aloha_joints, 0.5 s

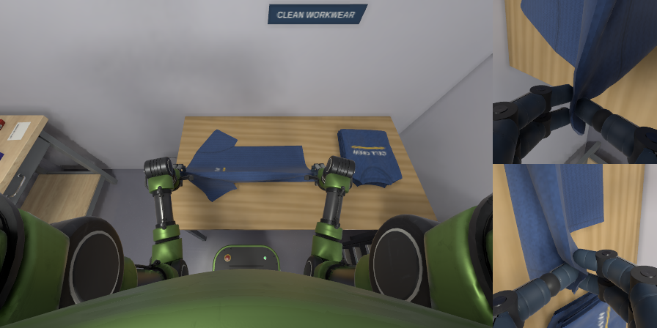R joints 17 -8 110 0 -102 -18, 480 -316 196, 64 0 -77, 77 1 64, 0, tips 0 -6 142, 12 7 144, -12 8 144. L joints 14 -10 111 0 -102 -13, 478 297 195, 64 1 -77, -77 -1 -64, 0, tips 0 8 142, 12 -9 145, -12 -9 145. Torso joints 816. Base. Head 0 62. Camera 97 0 1003, 47 0 -88, 0 -100 0
[0.237, -0.168, 1.939, -0.003, -1.778, -0.228, 0.00, 0.000, 0.008, 0.142, 0.012, -0.009, 0.145, -0.012, -0.009, 0.145, 0.299, -0.147, 1.921, -0.004, -1.781, -0.309, 0.00, 0.000, -0.006, 0.142, 0.012, 0.007, 0.144, -0.012, 0.008, 0.144, 0.816, 0.000, 0.000, 0.000, 0.000, 1.083]

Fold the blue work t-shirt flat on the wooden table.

[0.245, -0.194, 2.009, 0.015, -1.746, -0.232, 0.00, 0.000, -0.017, 0.126, 0.012, 0.012, 0.134, -0.012, 0.012, 0.134, 0.309, -0.171, 1.989, 0.019, -1.751, -0.314, 0.00, 0.000, 0.017, 0.127, 0.012, -0.012, 0.134, -0.012, -0.013, 0.133, 0.816, 0.000, 0.000, 0.000, -0.001, 1.083]
